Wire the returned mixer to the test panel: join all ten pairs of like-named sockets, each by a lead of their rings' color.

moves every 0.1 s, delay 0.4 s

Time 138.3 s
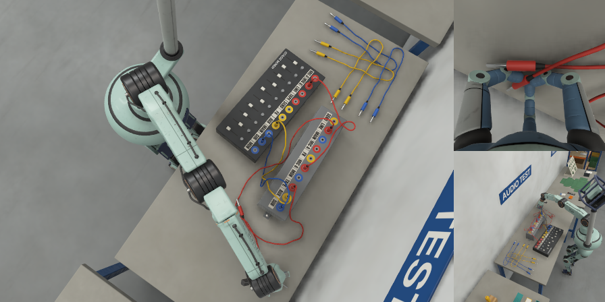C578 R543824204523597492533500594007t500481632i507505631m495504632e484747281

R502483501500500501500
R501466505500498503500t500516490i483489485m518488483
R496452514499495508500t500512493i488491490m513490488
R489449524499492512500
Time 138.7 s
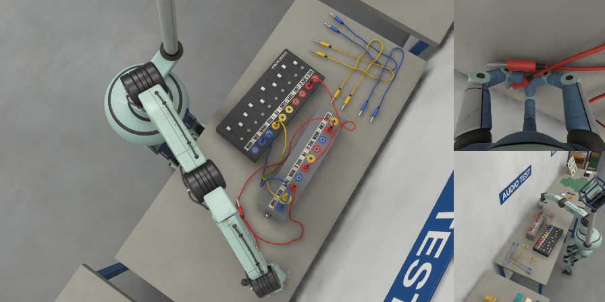C578 R543824204523597492533500594007t500481632i507505631m495504632e484747281

R484452533499490515500t500514492i486490488m515489486
R480456540499488516500t500515490i484489485m517488483
R478459541499488516500t500517489i483488483m518487481
R476459542498487516500
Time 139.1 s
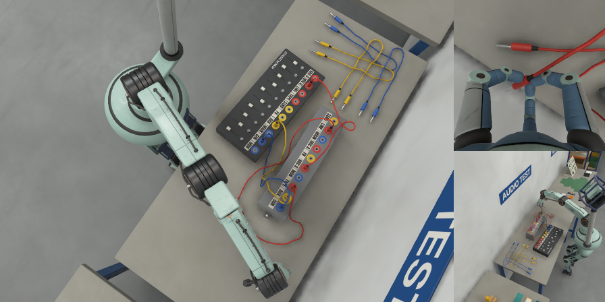C578 R542809208516598492528503596007t500481633i507506631m495504632e485737284

R476460542498487516500
R476459542497486516500m518487482
R476459542497485515500
R476459543496484515500
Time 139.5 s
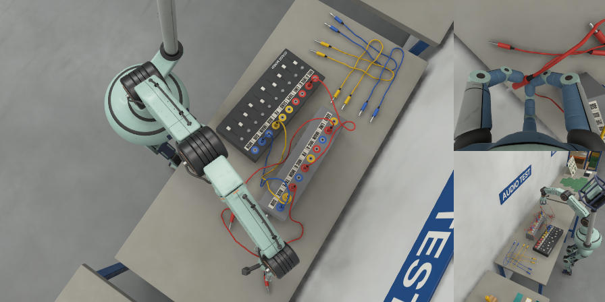C578 R532790224495599490509510599007t500481633i506505631m495504632e485710296

R477461543495483515500
R479461545495481515500
R482463547494479515500
R487468547493477516500
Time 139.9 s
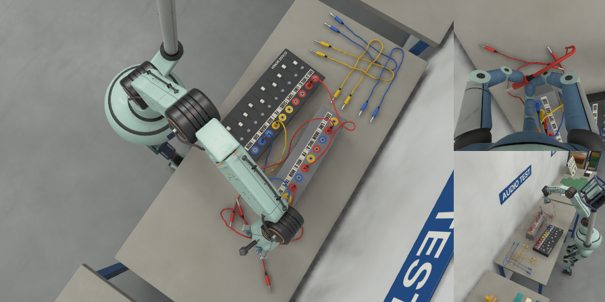C578 R521772242478596481485516598007t500481633i506505631m495504632e480689313

R497475544493475517500
R510484540493473516500
R522493535493472516500t500516489i483489484m517487483
R532500532493473516500t500512493i487492489m513490489
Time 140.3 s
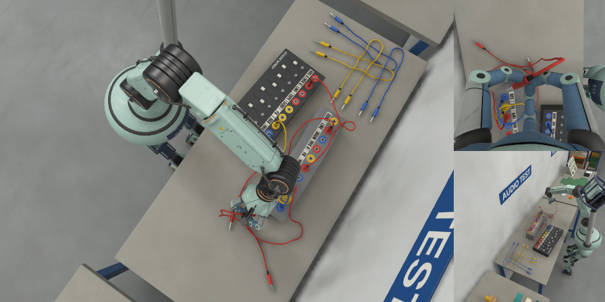C578 R512755261466587463453518586007t500481633i506505631m495504632e470674332

R542506531493473516500
R548509531492473515500m513490488
R551511531492474513500t500514491i486491487m515489486
R552512531491475512500t500515490i484490485m516488484
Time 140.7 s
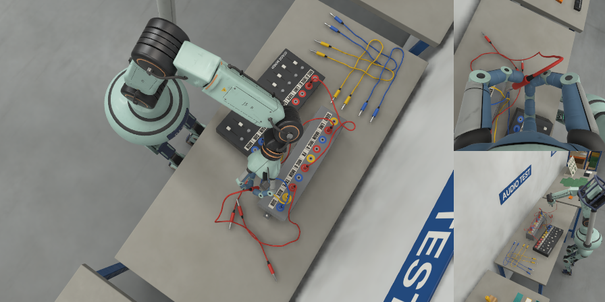C578 R518749277467573440419511557007t500481633i506505631m495504632e464668344

R552513530490477511500t500517488i482489482m518487481
R552514530490478510500
R550514530490479509500m518487482
R549518531489479508500
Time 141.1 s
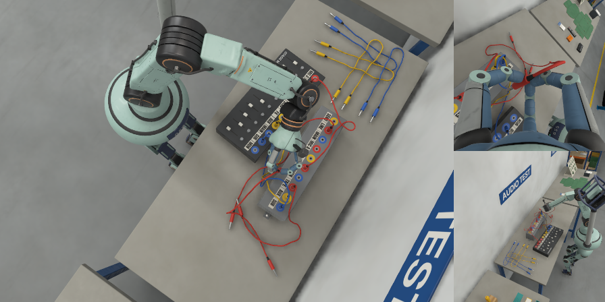C578 R539752290481558421402496521007t500481633i506506631m495504632e474672348

R547524530489481507500
R540531526490484507500
R528540519493489505500
R516544512496493502500
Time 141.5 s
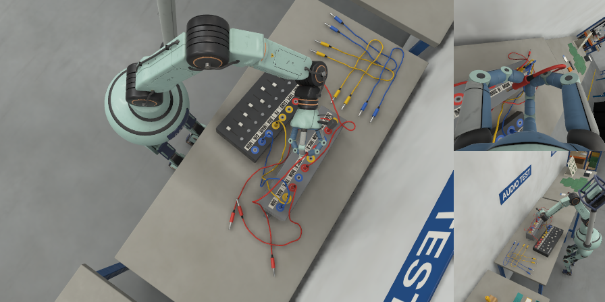C578 R562758304502543410402482490007t500482632i506506631m495504632e488680355

R506537504
R501526501500498500500t500514491i485490486m515488486
R499512500500499500500t500512493i487492489m512489489
hold
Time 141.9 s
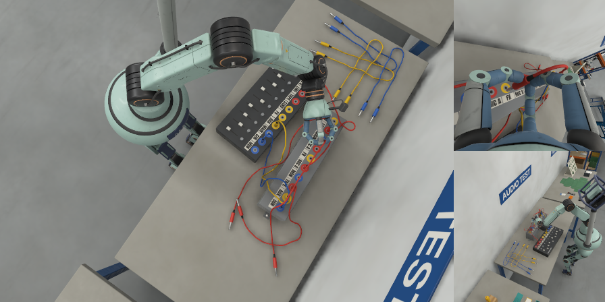C578 R578773315517532407408471473007t500482632i506506631m495504632e502692361

Ri487492488
R500500499
hold
hold
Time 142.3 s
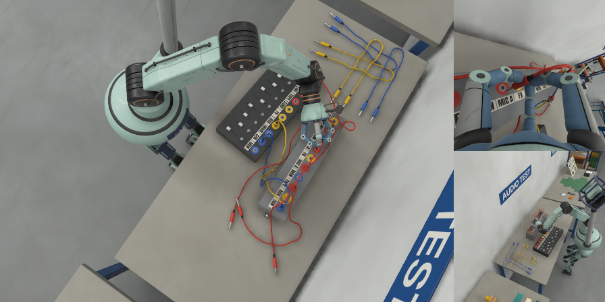C578 R579782315519531407409470471007t500481633i506506631m495504633e508699363

hold
R500500499
hold
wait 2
R500501500
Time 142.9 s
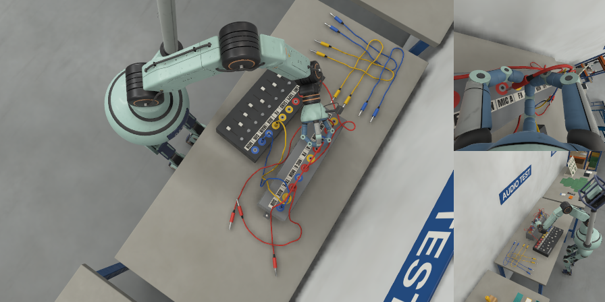C578 R579782315519531407409470471007t500481633i506506631m494504633e508699363

R501503499499500498500
R502504498499500497500
R502505498499500497500
R501505499
R500505500
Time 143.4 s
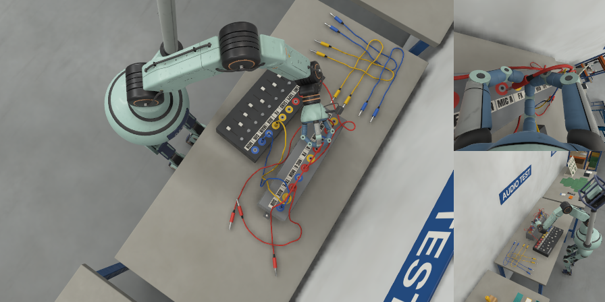C578 R579782315519531407409470471007t500481633i506506631m494504633e508699362

R500505500t500513492i487491489m515490487
R500506500
R500507500t500515491i486490487m517489485
R500505500t500517490i484489485m519488482
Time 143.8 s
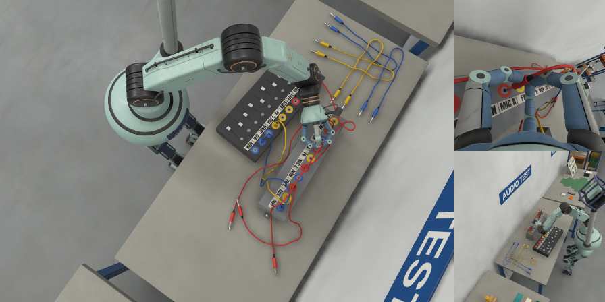C578 R579784314520529406408474472007t500481633i506506631m494504633e509701362

Rt500518488i482488482m521487479
hold
Rm521487480
hold
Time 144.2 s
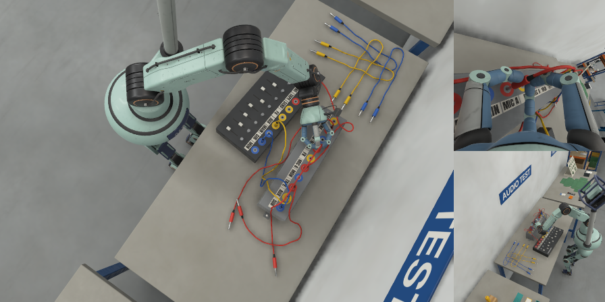C578 R579786314520529406408474472007t500481633i506506632m494504633e510703363

R500501500502500501500t500522484i478485476m525485473
R500502500507500502500i477484474m525484471
R501504501510500502500t500523483m526484471
R501506502508500502500
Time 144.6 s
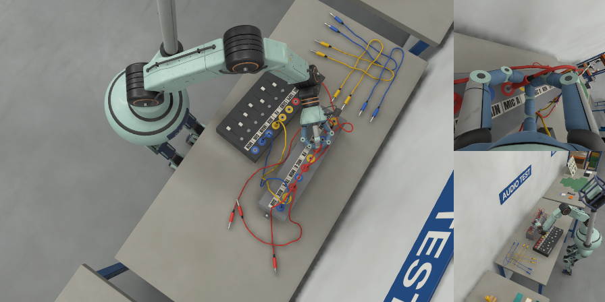C578 R579787314521529406408474472007t500482633i506506632m495504633e511703363

R500508502
R500506501502500501500
hold
hold
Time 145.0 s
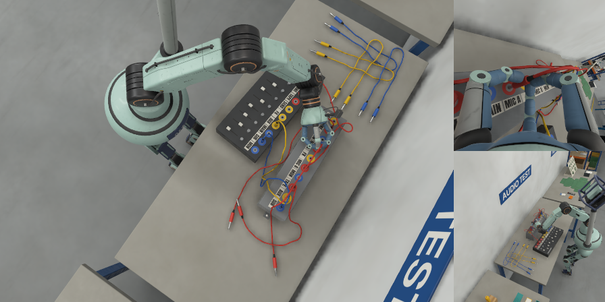C578 R580787314520537409408475470006t500482633i506506632m495504632e509700362

hold
hold
R500501501506505502500t500522484i478485476m523485474
R500500502513511502500t500514491i489492488m511492487
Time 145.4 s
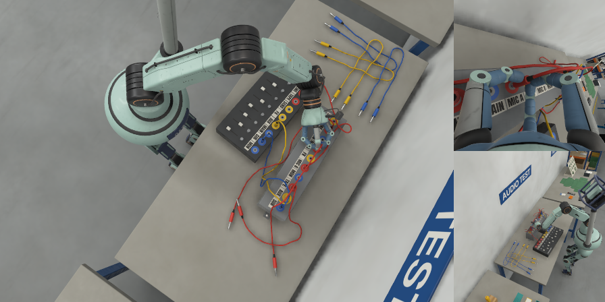C578 R580789315519541411408475469006t500482633i506506632m495504633e509700361

R500500501518515502500t500504497i503500498m495501497
R500500501521517501500t500501499i509503501m489504500
R500499501522518500500i510503502m488504501
R500498500521518499500t500501499i510502502m490503501
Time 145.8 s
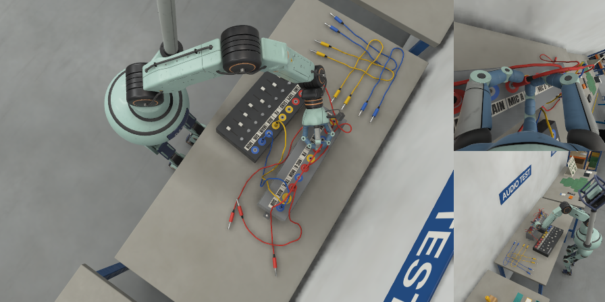C578 R580789315514546412407476473006t500482634i506506632m495504633e509700361

R501495500521518497500i507502501m497502500
R501493499521517495500t500502498i501500500
R501493499520516494500m502500500
R501493499518516494500t500502499i498499500
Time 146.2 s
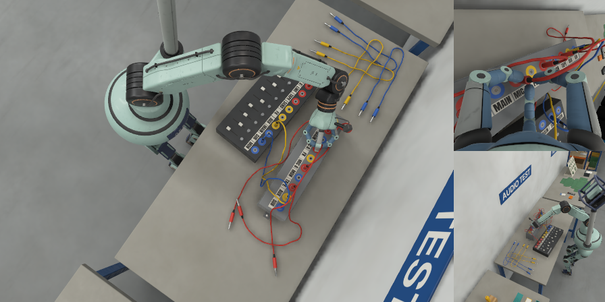C578 R579790315493570429402481491019t500481634i514509632m485508632e509701357

R501495500514513494500i498500500
R501498500510510495500
R500499500506506497500t500500501
Rt500499501
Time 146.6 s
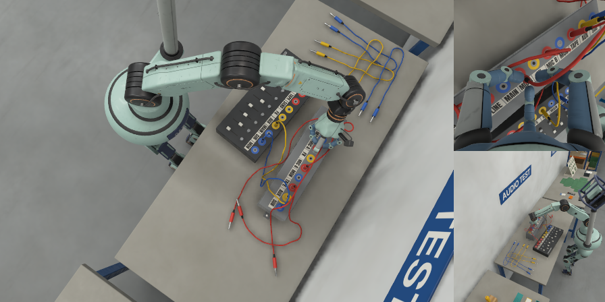C578 R579788316484588456401487511021t500482632i517509632m484510632e509701350

hold
hold
hold
Rt500505500i496497500m504497500
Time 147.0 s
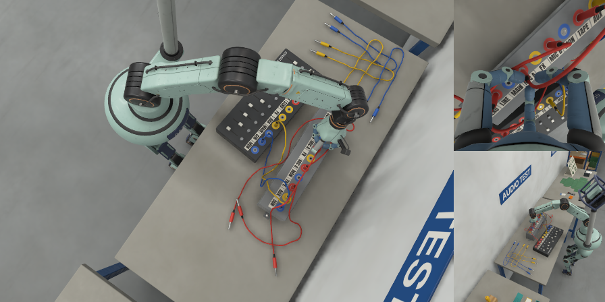C578 R580787317484594470403491522019t500483632i515509632m485509632e508700346

hold
Rt500505500i496497500m504497500
Rt500504500i496498500m504498500
Rt500499500i496498500m504498500
Ri496498500m504498500
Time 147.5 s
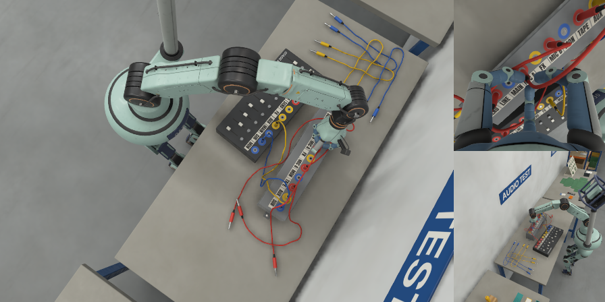C578 R580787317484594470403491522015t500485633i514508633m486508632e508700346

Ri500500499m504498500
Ri501500500m504498500
Rm504497500
Rt500507496i490494493m508495493
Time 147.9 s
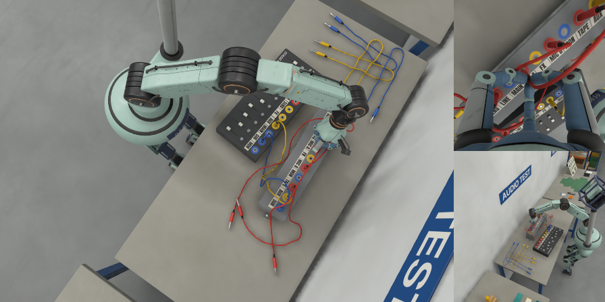C578 R580787317484594470403491522007t500487633i509505633m491505632e508700346

R500501499t500515490i481489484m517490483
Rt500521483i474486473m523487472
Rt500521483m524487472
R500506498t500521483i475485473
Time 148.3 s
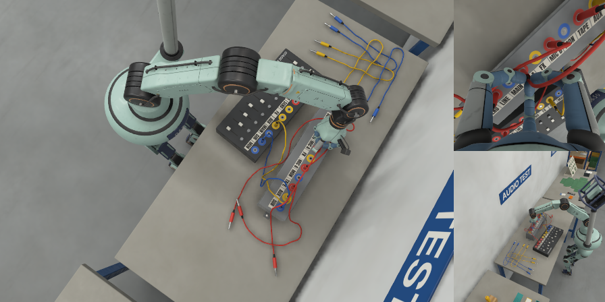C578 R580787317484594470403491522005t500486633i509505633m494503633e508700346

R500510498t500522483m524486472
R500515498
R500519497
R499521497
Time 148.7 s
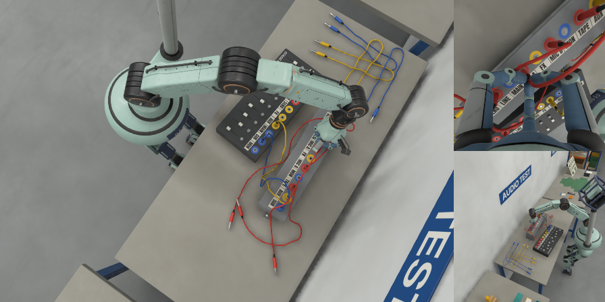C578 R580787317485594470403491522003t500487632i507505632m494503632e508700346

R499521496
hold
R499514496i474484472m524486475
hold
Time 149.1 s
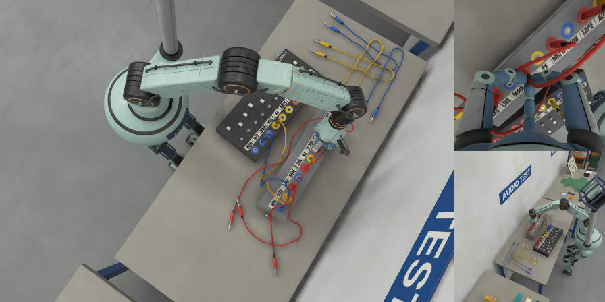C578 R580790317485594470403492522003t500487632i508506633m495503631e508701346

hold
hold
hold
hold
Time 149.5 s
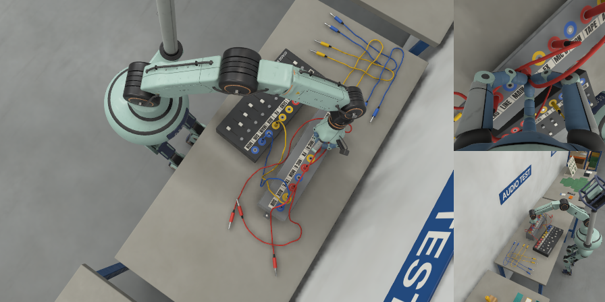C578 R580791317486594469403492522003t500488631i508506633m495503630e509702346

hold
R498507498t500518487i477485476m521488479
R498502500t500507494i489492488m509495491
R498501500t500495499i506502497m492505500
R499498500t500490501i512506500m485509502
R502484503500501500500t500489502i514507502m484510504
R505467505499502499500i510505502m490506502
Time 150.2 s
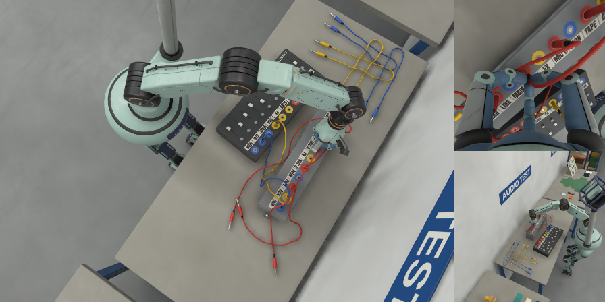C578 R580790317485594469403492522003t500487632i508505633m495503631e509702346

R502453505498506497500t500498501i504502501m497502501
R497446502498511495500
R487451492498519492500t500501500i499500500
R478465482498526490500
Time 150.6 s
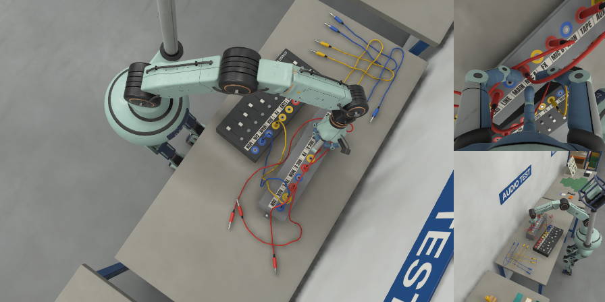C578 R580786318484594470403491523028t500477633i519511632m481511632e508701346

R473479475498529489500
R472491473498530489500
R472497473498530489500
R471499473498531489500
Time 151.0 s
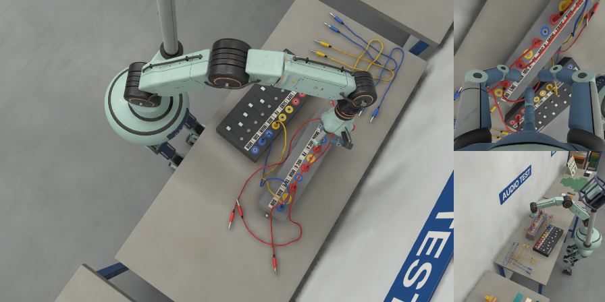C578 R577765316487594470410502544031t500477633i520512633m480512633e502693347

R470500474498531489500
R471501475499530489500
R472502476499529490500
R473503476498529490500
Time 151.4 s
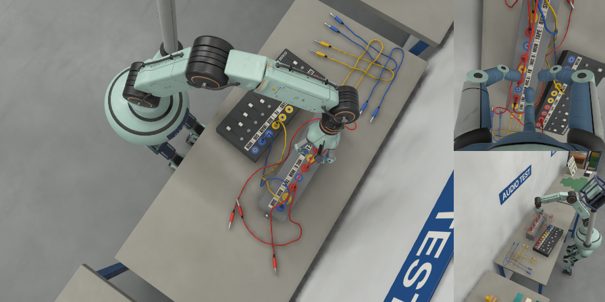C578 R565761304491596472440517578031t500477633i520512633m480512633e490683343

R472505476498530489500
R472506476499531489500
R473508476499531490500
R473511476499531491500
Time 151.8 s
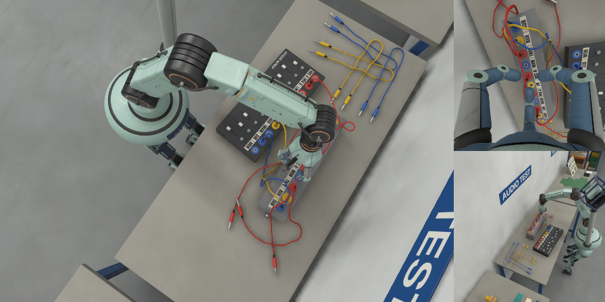C578 R553761293494596474484525595031t500477633i520512633m480512633e480677340

R474513476499530491500
R473515476500531491500
R473518476500531491500
R475521476500530492500
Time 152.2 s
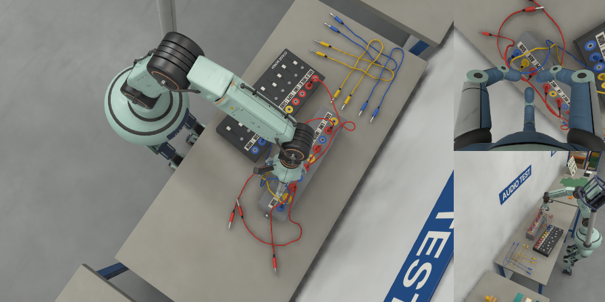C578 R541765283498596474534526591031t500477633i520512633m480512633e472673338

R475524476500530493500
R474528475500531493500
R473532476500531493500
R473536477501531494500
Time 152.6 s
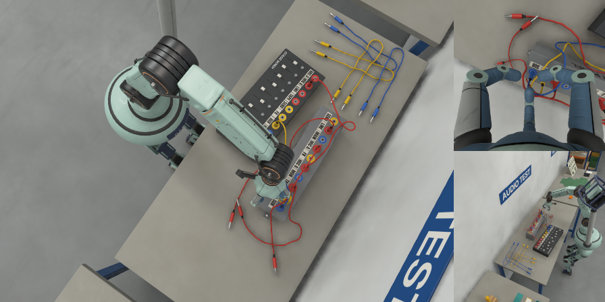C578 R529772272499597474574518565031t500477633i520512633m480512633e468672336

R472541477501532494500
R473545478501530495500
R476544483501525496500
R481542488501520497500
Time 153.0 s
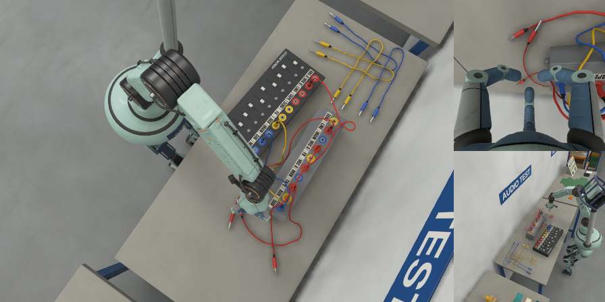C578 R518785261498597476597508524031t500477633i520512633m480512633e469674329

R487535493500513498500
R493525497500506499500
R498512499
hold
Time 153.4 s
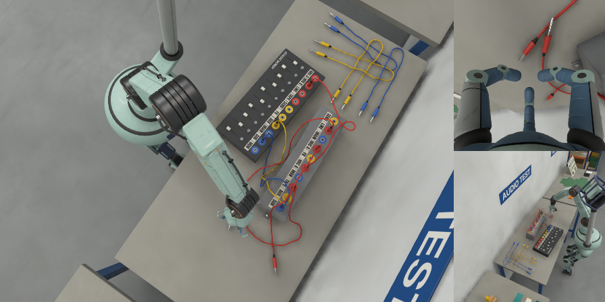C578 R507804253495598479598501482031t500477633i520512633m480512633e472681318

hold
R500500500
R500501501
R502504506
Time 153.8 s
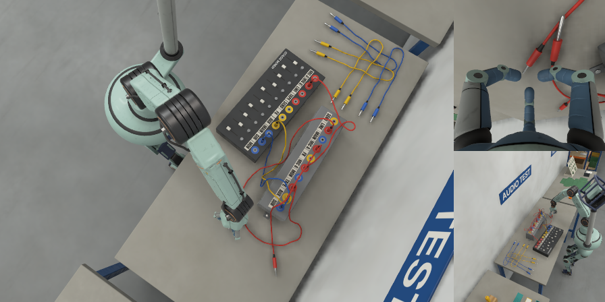C578 R504813252495598480596500473031t500477633i520512633m480512633e475687312

R503508510499500501500
R503512511
R503513509
R502512506
R500510503
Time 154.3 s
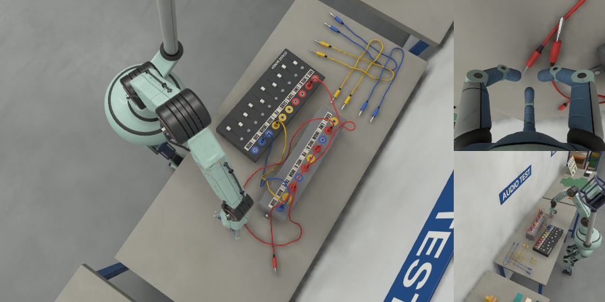C578 R504814253495598480596500474031t500477633i520512633m480512633e475687312

R495507502
R490505503
R488505503
R488506503i503500502
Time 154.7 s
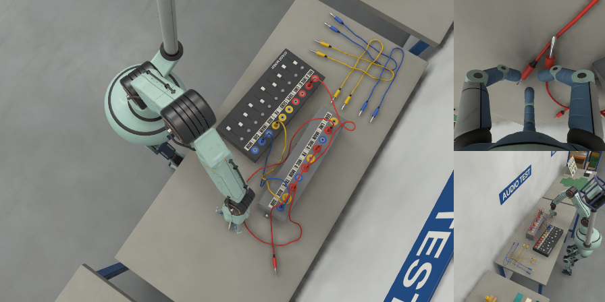C578 R506819256494598479596501474031t500477633i520512633m480512633e478689312

R488508504
R489511504i506499503
R488511504i510496504
R489509503i513497507
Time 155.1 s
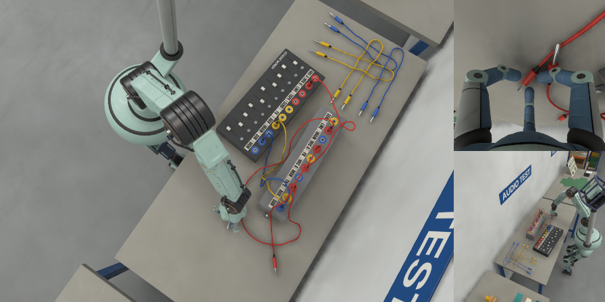C578 R502821257495598479596500474029t500477633i516513631m480512633e477688311

R492508502i515497509
Ri505500503
R498502500499500501500
Ri505500503
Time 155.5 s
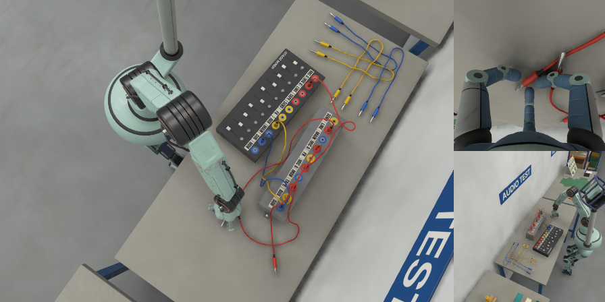C578 R498822259496598480596498473026t500477633i511513627m480512633e475688310

hold
Ri506499503
R500501501500504501500
R501499503500514501500i506499504
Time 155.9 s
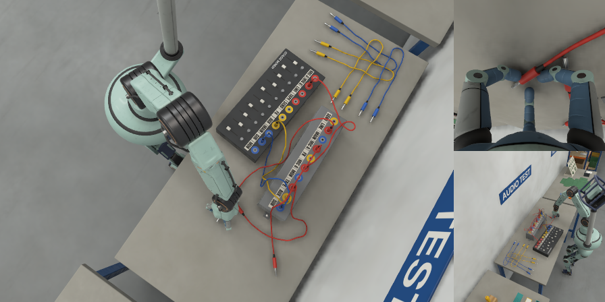C578 R496824259495598479596500473030t500477633i519512632m480512633e475688310

R502499504500520500500
R503501505499517500500i505501503
R503504505499511501500
Ri504503503
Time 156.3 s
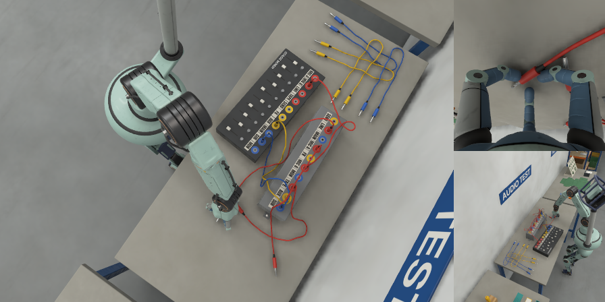C578 R496824259494598480596500471030t500477633i519511632m480512633e475688310

Ri505504504
R500502500500500500500i506505505
hold
Ri507506505
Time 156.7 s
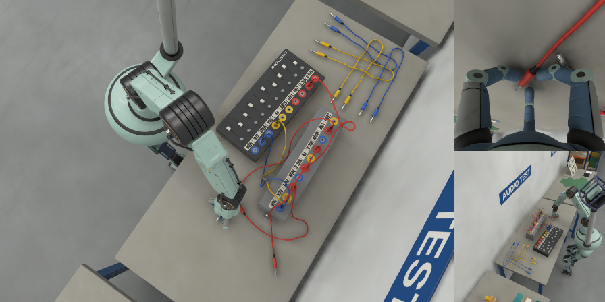C578 R497823261489598481586500449029t500477633i519509632m480512633e477689311

hold
Rt500502500i505505505m501499500
Rt500506500i498500502m505497500
Ri497500502
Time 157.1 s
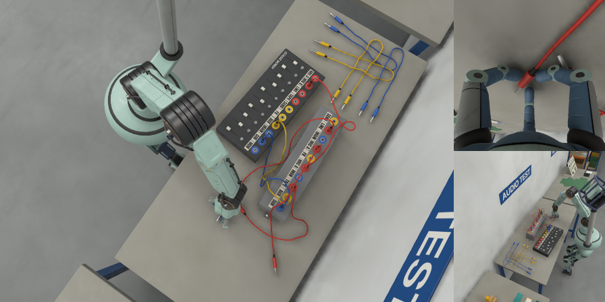C578 R497824262489598481586500449029t500477633i519509632m480512633e477689311

Rt500505500i496499501m505497500
Rt500499500i501502501m505497500
Rm505497500
Rm505497499
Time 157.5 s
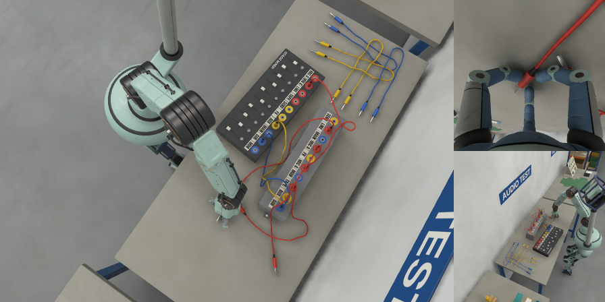C578 R497824262489598481586500449024t500481633i517509632m483510633e477689311

Rt500504498i496498499m504497497
Rt500511494i489494494m510494491
Rt500516490i483490488m516490485
Rt500515489i485490487m516488484
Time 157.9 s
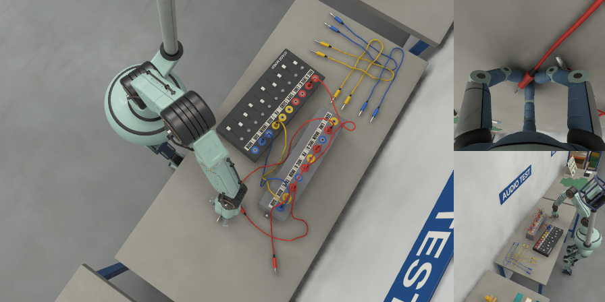C578 R497824262489598481586500449019t500480633i516509631m488507633e477689311

Rt500511494i494492495m506490493
R500501500t500509496i496492496m503490495
Rt500509495i494493494m506491493
R500501500
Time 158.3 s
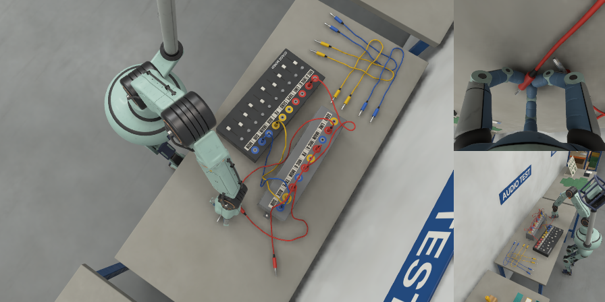C578 R497824262489598481586500449009t500484631i508508629m495508629e478689311

R500502500
hold
R500501500t500511493i492492492m508490490
Rt500512492i490491490m510489488
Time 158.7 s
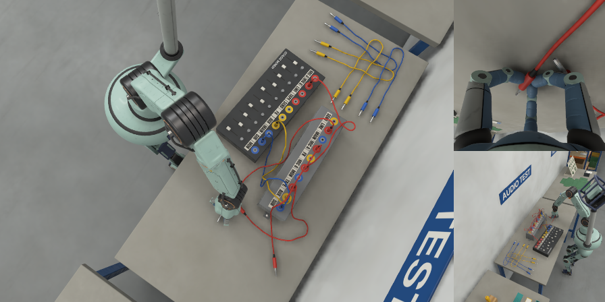C578 R497824262489598481586500449009t500484631i508508629m495508630e478689311

Rt500513491i489490489m511488487
hold
hold
R503485501500498501500
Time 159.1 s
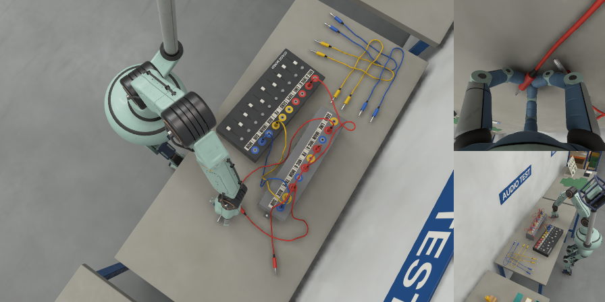C578 R497824262489598481586500449009t500484631i508508629m495508630e478689311

R508469504501494503500
R518462514501484506500t500510494i492493493m507490491
R527464523502475508500t500509495i493493494m507490492
R531471527503470510500t500511494i491492492m509489490
